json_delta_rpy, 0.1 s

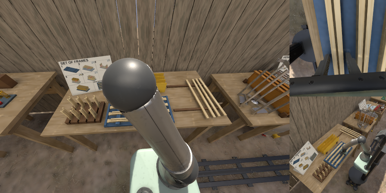R 349 161 22, 0 0 -100, 100 0 0, 39. Base. Camera 9 145 675, 64 -4 -77, -6 -100 0

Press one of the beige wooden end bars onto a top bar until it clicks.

{"arm": {"position": {"x": -0.1, "y": -0.1, "z": 11.6}}}
